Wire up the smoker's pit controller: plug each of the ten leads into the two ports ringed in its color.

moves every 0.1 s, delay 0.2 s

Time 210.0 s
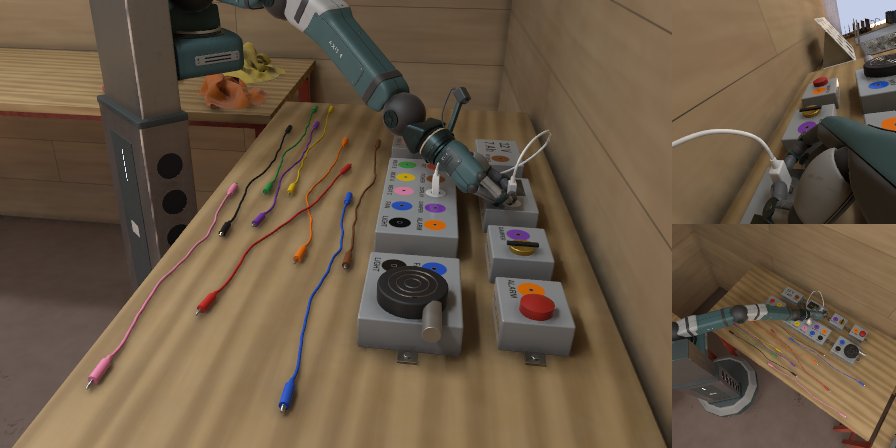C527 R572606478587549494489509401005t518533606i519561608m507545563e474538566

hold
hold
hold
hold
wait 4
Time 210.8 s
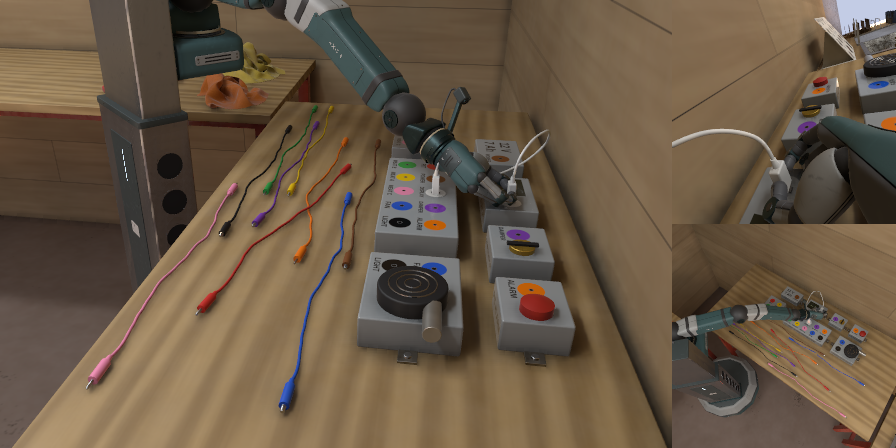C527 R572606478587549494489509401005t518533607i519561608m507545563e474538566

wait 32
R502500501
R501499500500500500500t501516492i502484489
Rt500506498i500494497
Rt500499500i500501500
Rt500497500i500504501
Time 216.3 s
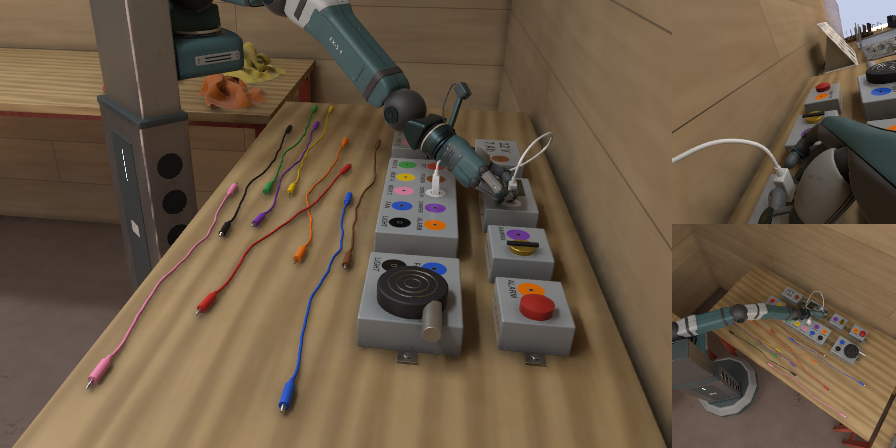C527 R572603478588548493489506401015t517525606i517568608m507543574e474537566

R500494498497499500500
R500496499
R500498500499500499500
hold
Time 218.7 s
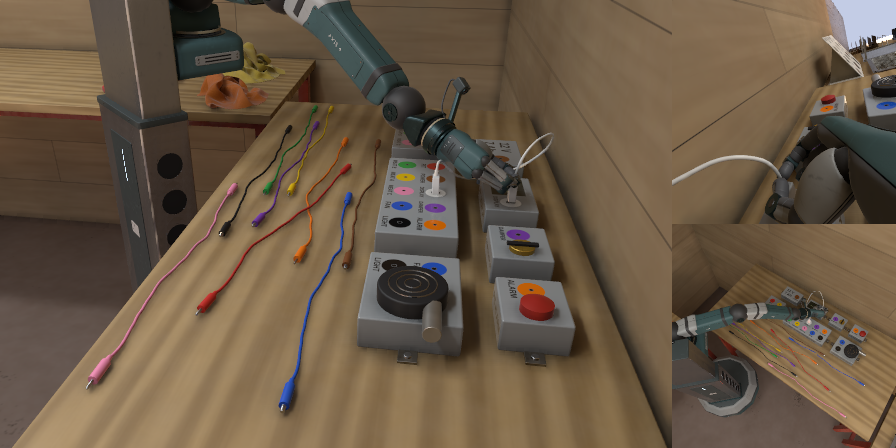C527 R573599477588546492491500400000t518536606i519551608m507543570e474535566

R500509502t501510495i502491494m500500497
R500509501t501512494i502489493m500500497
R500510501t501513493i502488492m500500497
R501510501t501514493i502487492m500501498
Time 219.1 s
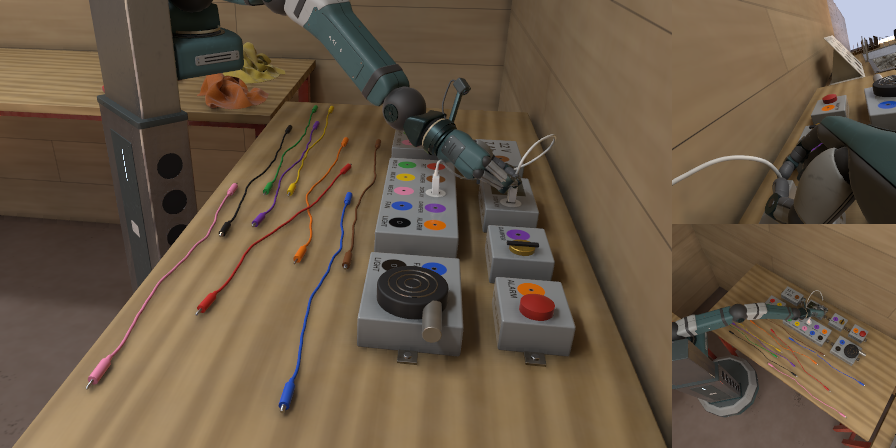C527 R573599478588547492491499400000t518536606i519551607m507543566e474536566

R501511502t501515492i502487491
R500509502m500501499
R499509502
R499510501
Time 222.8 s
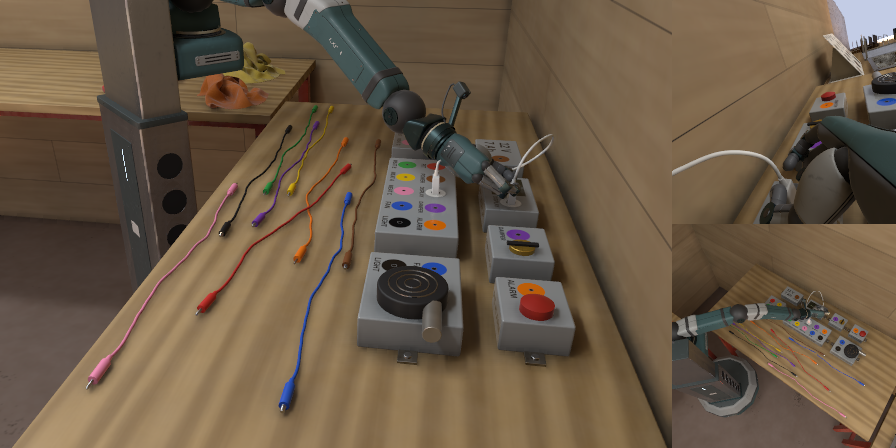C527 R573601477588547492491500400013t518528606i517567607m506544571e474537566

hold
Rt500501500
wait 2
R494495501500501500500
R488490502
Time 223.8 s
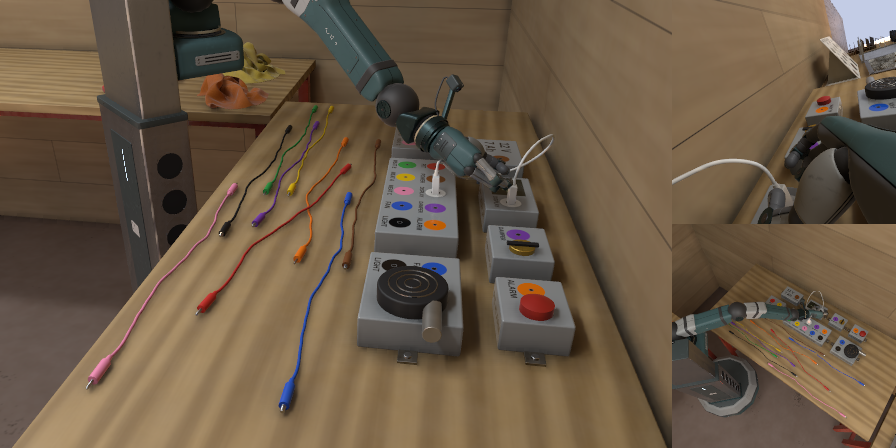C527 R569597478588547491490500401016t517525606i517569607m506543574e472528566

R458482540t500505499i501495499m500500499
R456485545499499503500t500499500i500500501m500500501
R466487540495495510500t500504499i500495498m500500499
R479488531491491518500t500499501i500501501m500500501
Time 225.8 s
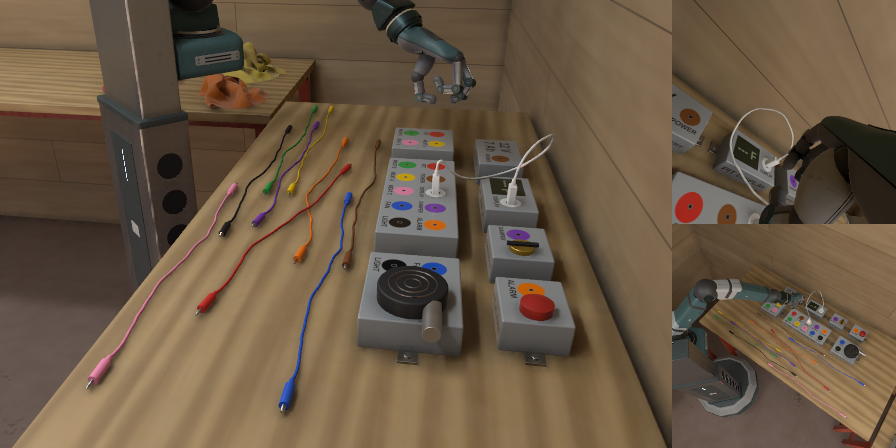C527 R545577511504596471588483456013t517527606i518567608m506543574e461483585

R503497505494488510500
R502498504496491507500
R501499502498495503500
hold
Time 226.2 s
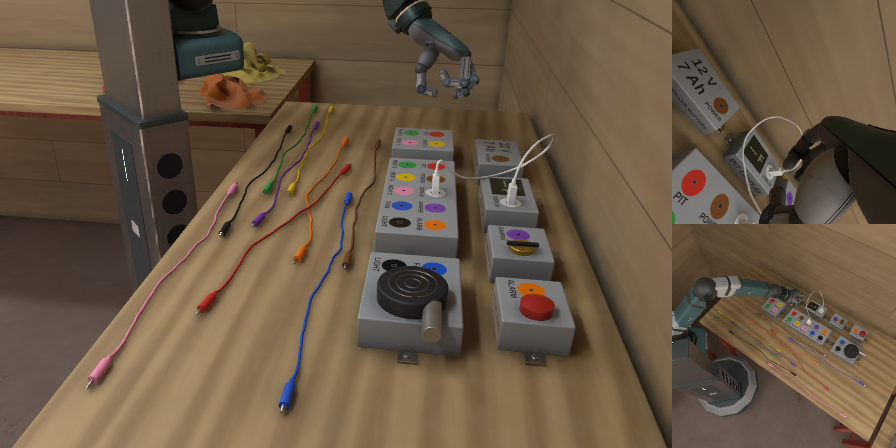C527 R546575514494591460598497478013t517527606i518567608m506543574e462483587

R500500500500500500500
hold
B499500500
B491500500
B477500500
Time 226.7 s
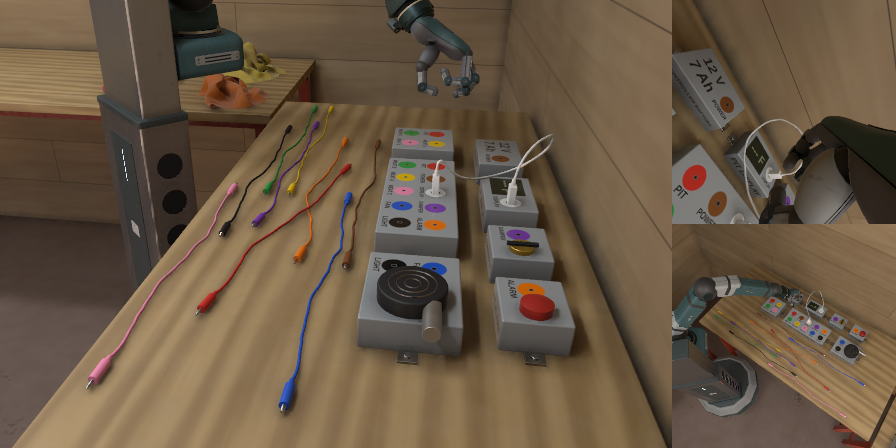C527 R546575514493590458598500483013t517527606i518567608m506543574e462483587

B467500500
B468500500
B481500500
B495500506
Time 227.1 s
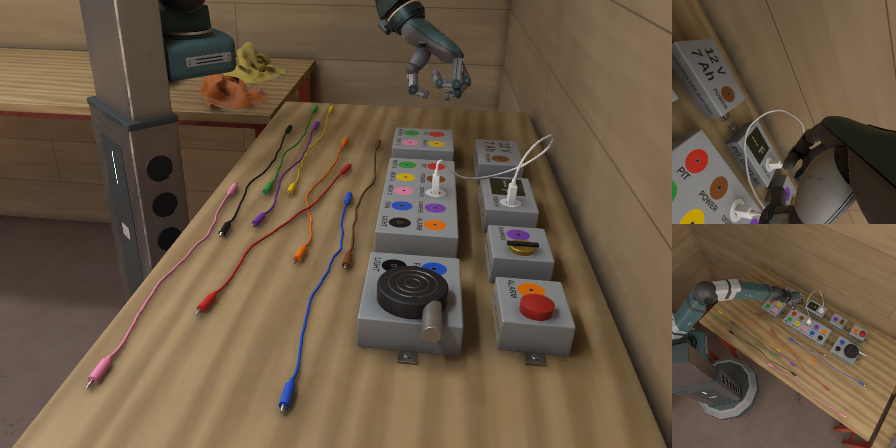C527 R540575509492590458598500483013t517527606i518567608m506543574e456483582

B501500518
R501500501 B501500534
R499499500 B500500549
R500499501 B500500560
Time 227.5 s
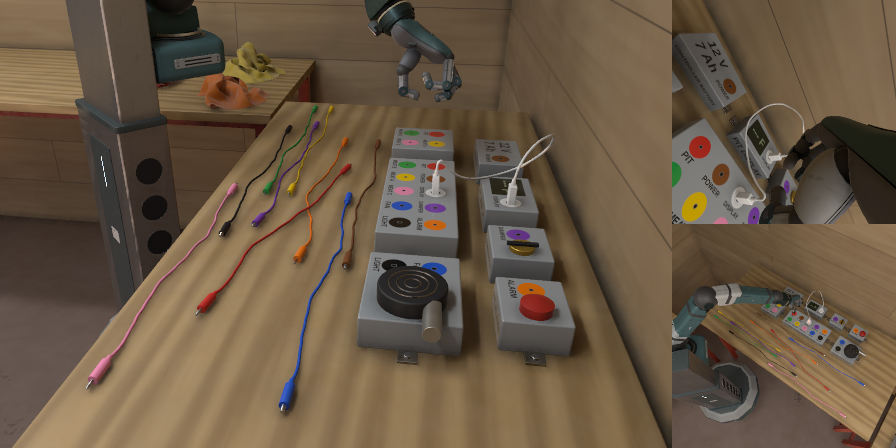C527 R539575509493590458599500485013t517527606i518567608m506543574e452483580

B500500568
R500500501 B500500572
B500500572
B500500567
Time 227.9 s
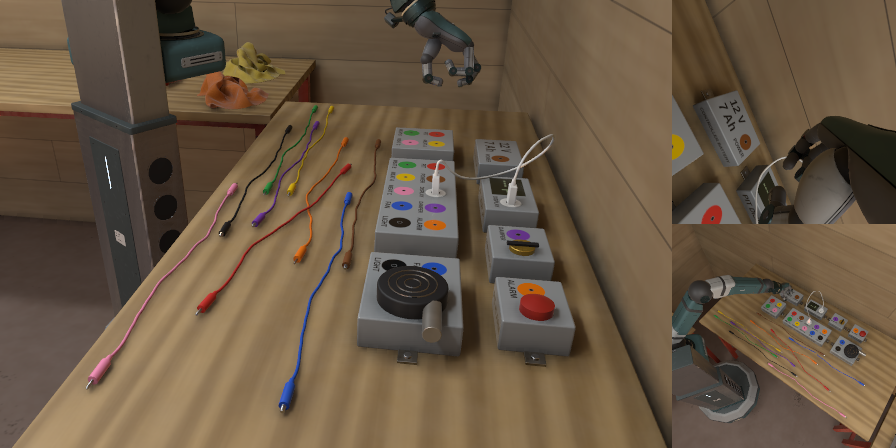C527 R553575535501590457600500501013t517527606i518567608m506543574e457483591

B500500558
B500500547
R500500499 B500500533
B500500516
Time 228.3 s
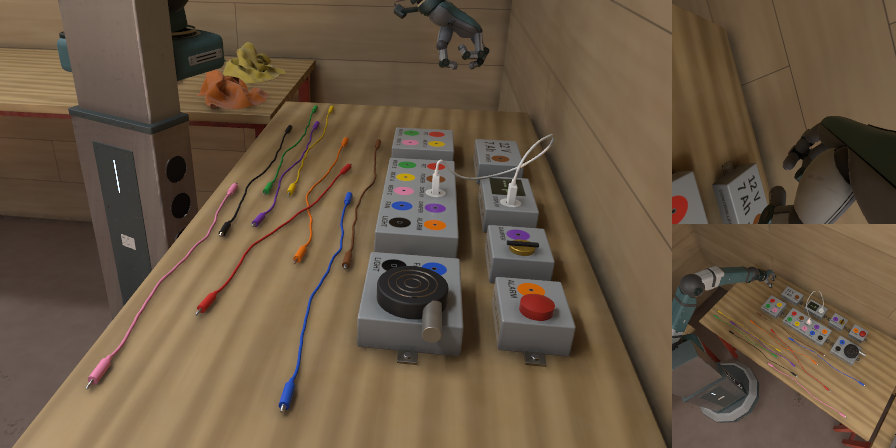C527 R565575568509590458598500521013t517527606i518567608m506543574e459483604

R500500499 B496500503
B486500499
B473500499
B461500499
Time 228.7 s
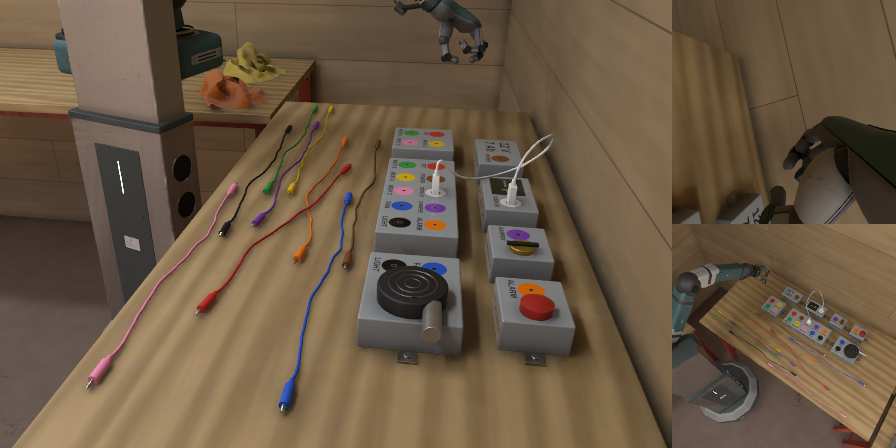C527 R567575578512590459596500527013t517527606i518567608m506543574e459483608

B451500499
B443500500
B437500500
B434500500
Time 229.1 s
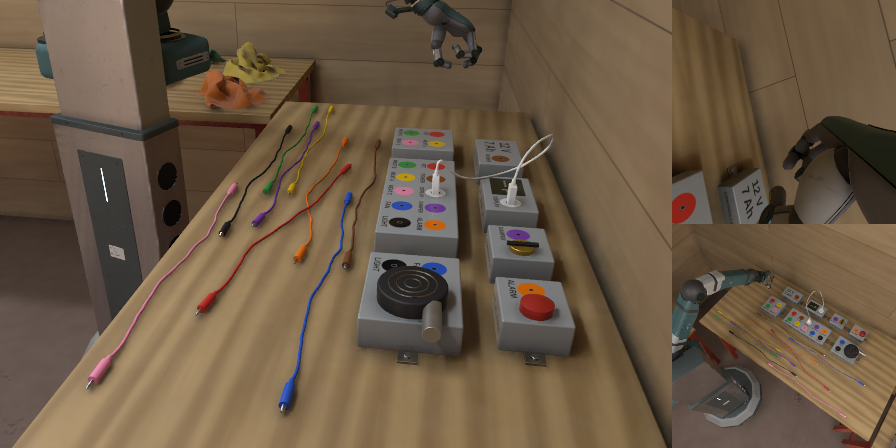C527 R560575564511590459596500526013t517527606i518567608m506543574e452483594

B434500500
B438500500
B444500500
B451500500
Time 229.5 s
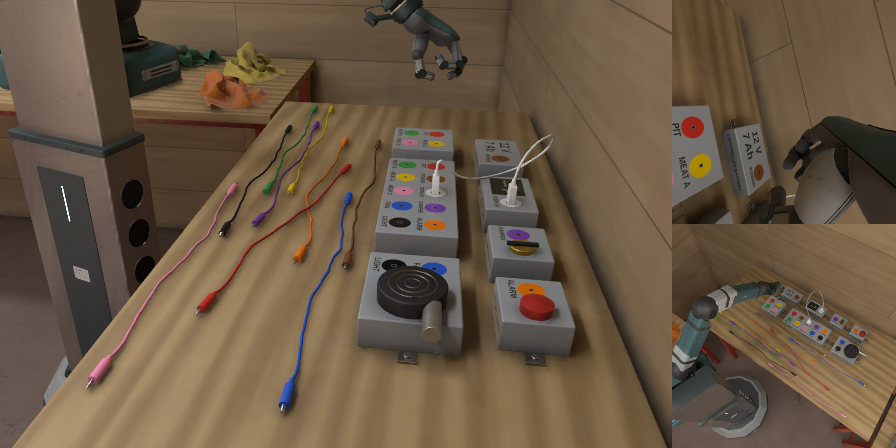C527 R548575540511590459596500527013t517527606i518567608m506543574e440483569

B461500500
B473500500
B486500500
B496500498
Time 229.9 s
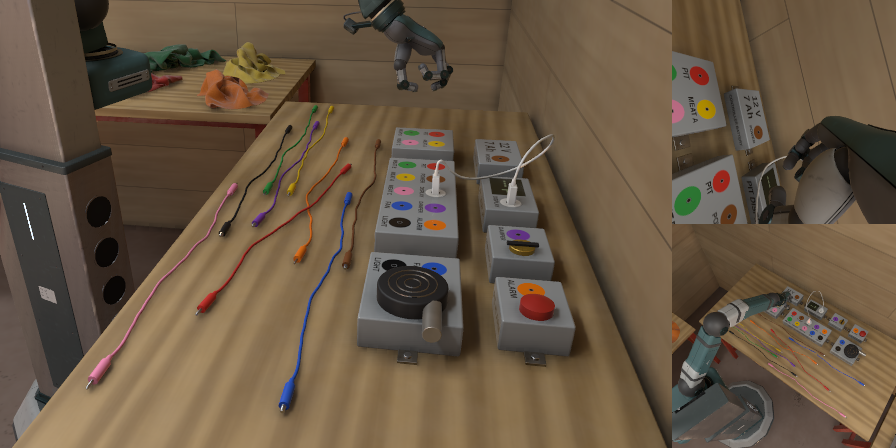C527 R538575520512590459596500527013t517527606i518567608m506543574e431483551

B501500492
B501500483
B500500473
R499500498 B500500465
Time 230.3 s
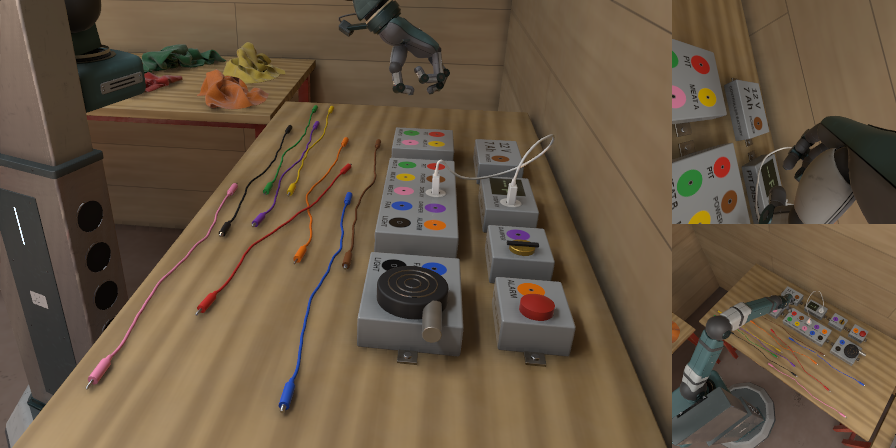C527 R537575517511590459597500526013t517527606i518567608m506543574e429483547

B500500458
R500500500 B500500451
R500500499 B500500443
B500500437
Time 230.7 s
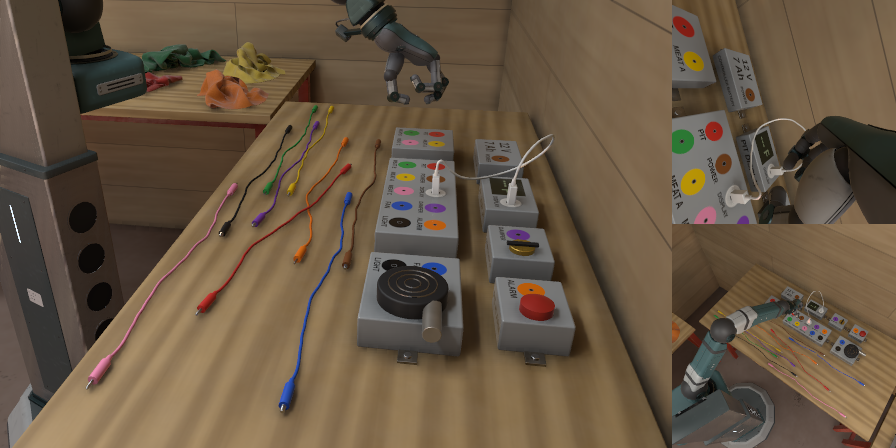C527 R532575500507590458599500516013t517527606i518567608m506543574e428483540

B500500432
B500500428
B500500423
R499500499 B500500419
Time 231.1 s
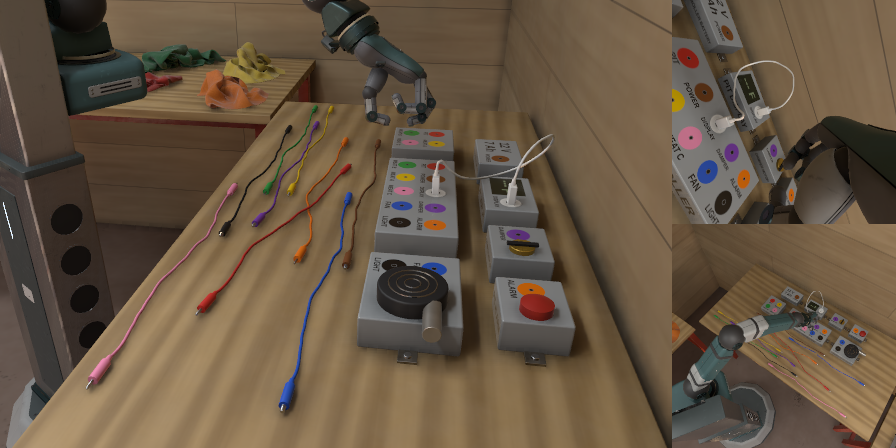C527 R521575470499590457600500498013t517527606i518567608m506543574e426483529

B500500417
B500500416
B500500415
B500500414
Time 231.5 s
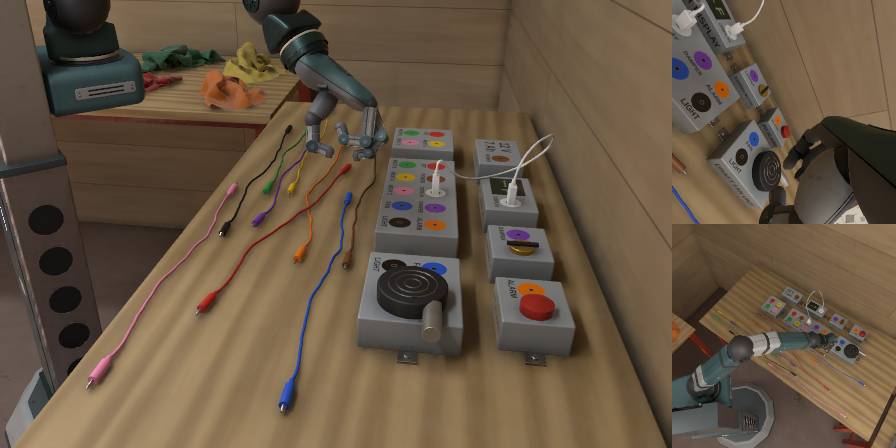C527 R497575435489590458597500475013t517527606i518567608m506543574e419483514

B500500416
B500500418
B500500421
B500500424
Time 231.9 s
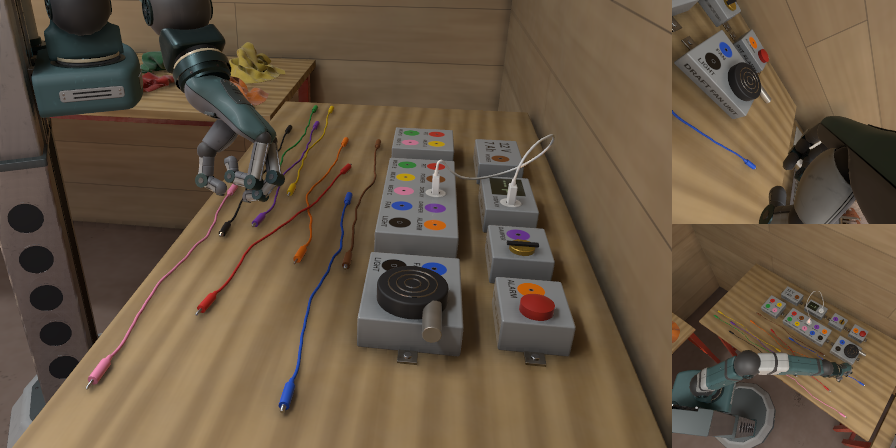C527 R465575405479590462588500452013t517527606i518567608m506543574e409483501

B500500429
B500500435
B500500440
R501500500 B500500447
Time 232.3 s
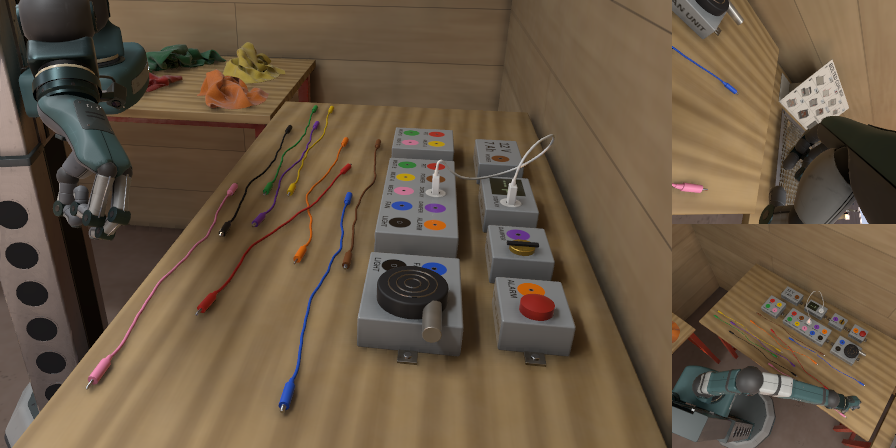C527 R430575385471590468575500433013t517527606i518567608m506543574e397483492

B500500454
B500500462
R500499501 B500500470
B500500478
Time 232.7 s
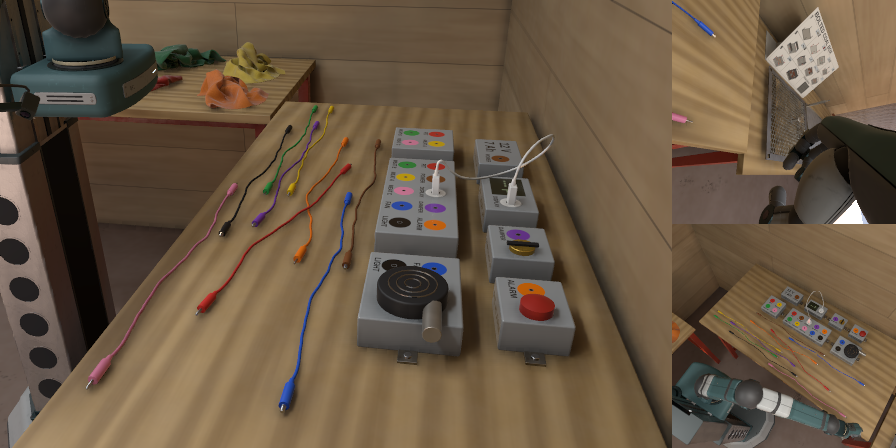C527 R403575377467590473563500422013t517527606i518567608m506543574e387483487

R501500500 B500500487
R501500500
hold
hold
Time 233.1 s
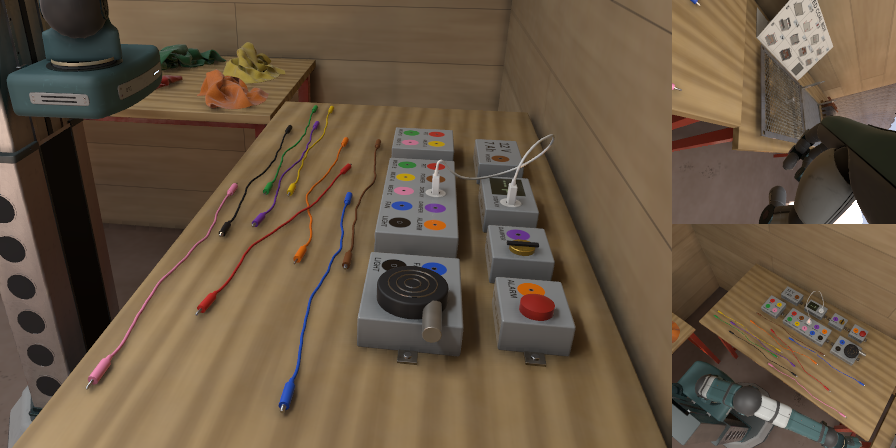C527 R391575374465590475557500418013t517527606i518567608m506543574e383483486

hold
R501500501t500499500i499501500
R508502507500498500500t499488502i498513501
R518504514500496501500t498483510i497521514
R528507522501494501500t498477516i498527517
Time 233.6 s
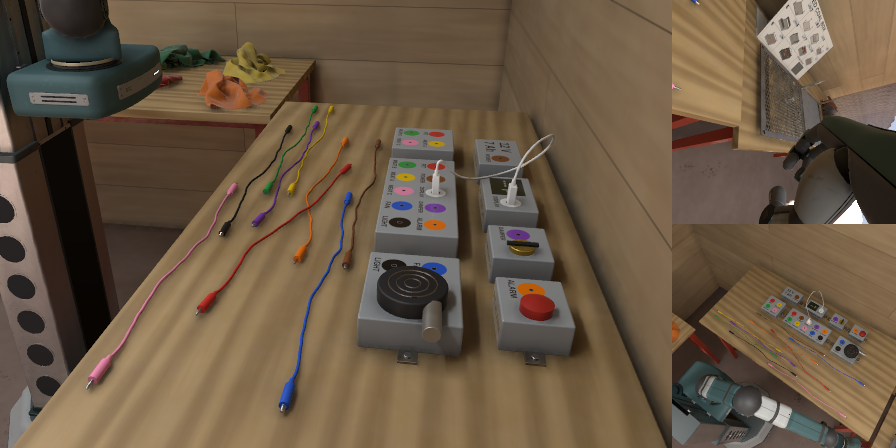C527 R391575374465590475557500418013t517527607i518567608m506543574e383483486

R536509528501493501500t501477514
R544512534501491501500t501484508i501508504
R549513538501489501500t500493502i501504501
R552513540501488502500t498497500
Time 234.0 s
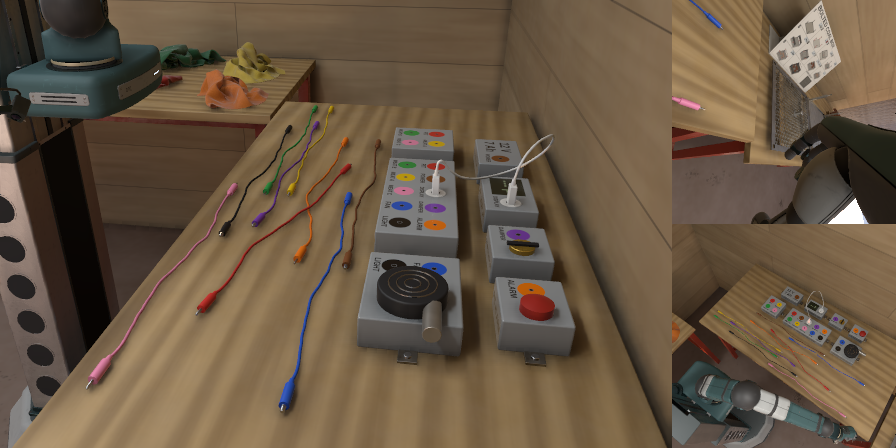C527 R402578383466590473564501423053t516502623i514596625m506543574e387480490

R552513539501488502500
R553514539501487501500
R553514539501487501500
R554514540501487501500
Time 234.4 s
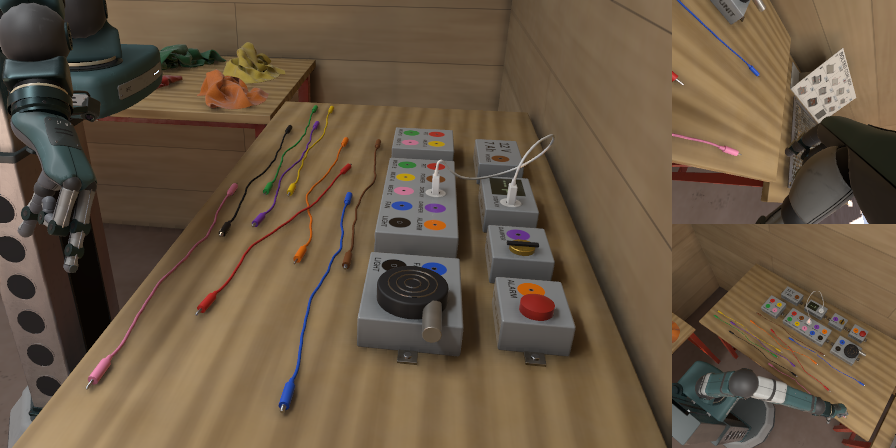C527 R422583399469590468576503435063t515494624i515600625m506543574e394476495

R555514540501486501500
R555514540501486501500
R555514539501486501500
R554514538500486501500
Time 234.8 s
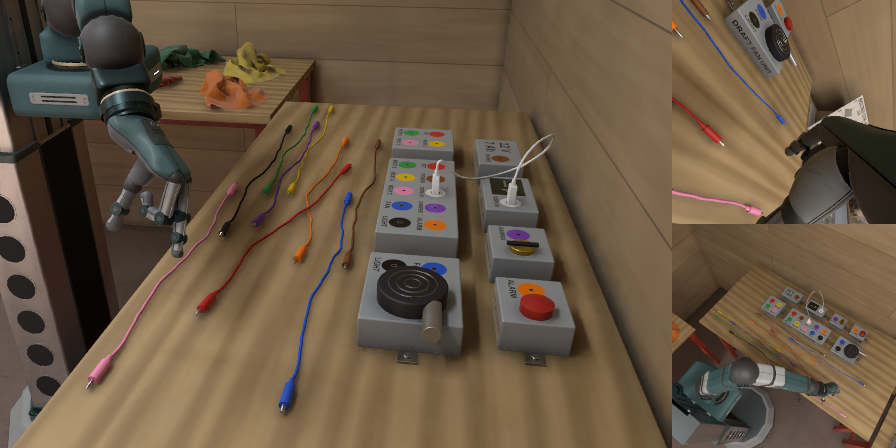C527 R444589415474589463587506451063t515493624i515600625m506543574e403476500

R554514539500486501500
R555513539501486501500
R554513538501487501500
R549512534500488501500
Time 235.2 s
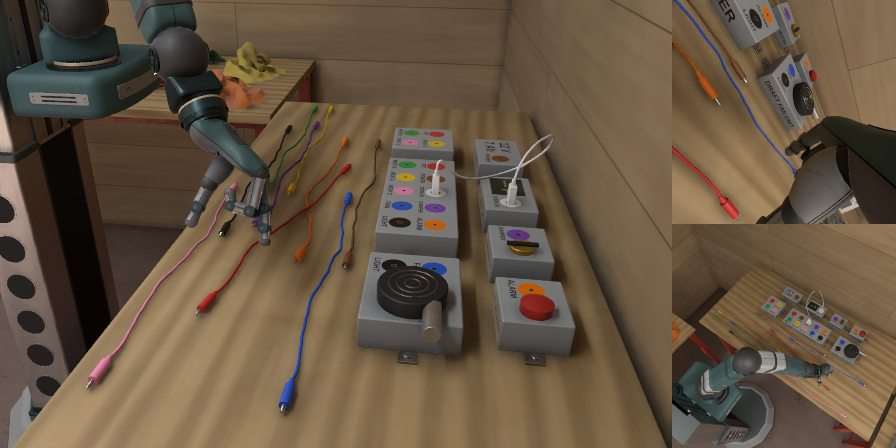C527 R466595431480589459595508470063t515493624i515600625m506543574e413478503

R541510529500490501500
R531507522500493500500
R522505516500495500500
R512502509
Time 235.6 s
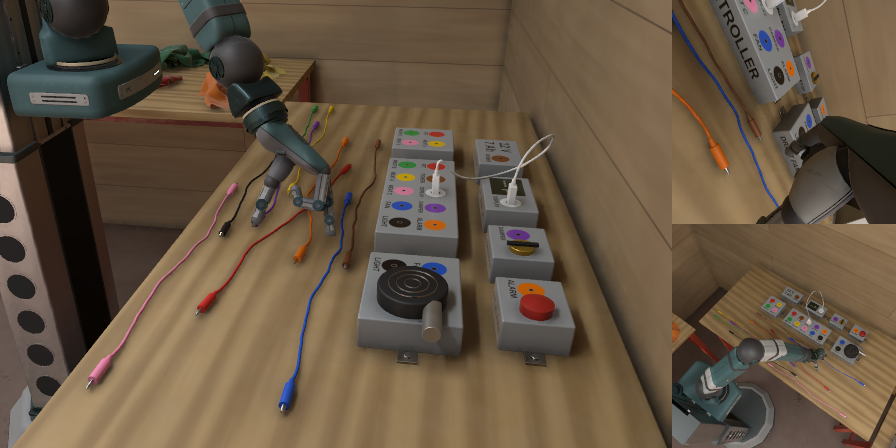C527 R486600444485589456599510487063t515493624i515600625m506543574e422482507

R504501504500499500500
hold
R501500501
hold
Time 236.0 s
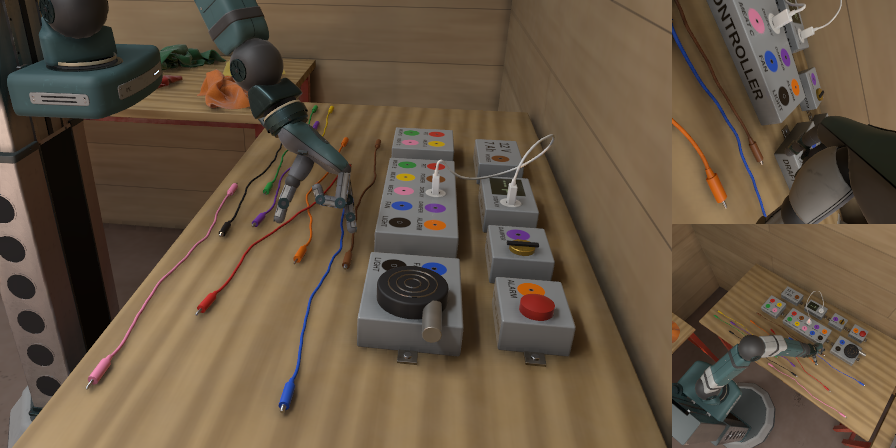C527 R492602449487589455599510492063t515493624i515600625m506543574e425484508

hold
R502507501
R504514502
R505518502500499500500
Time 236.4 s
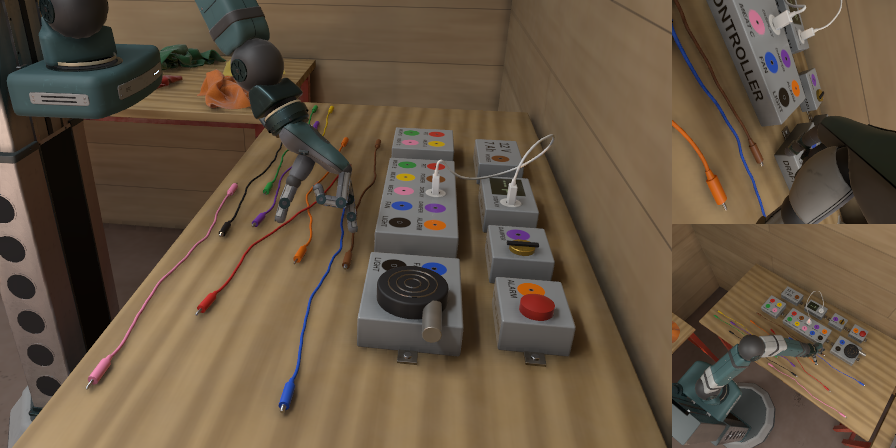C527 R492602449487589455599510492063t515493624i515600625m506543574e426484508

R505520502
R504520502
R502520501
R501514500
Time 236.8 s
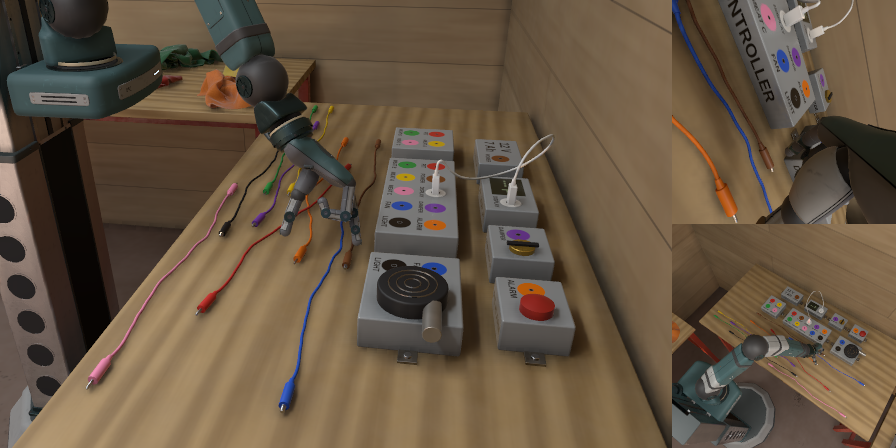C527 R494608450488589455599510493063t515493624i515600625m506543574e429488506

R500509500
R496504502
R492501502
R487499502500501500500
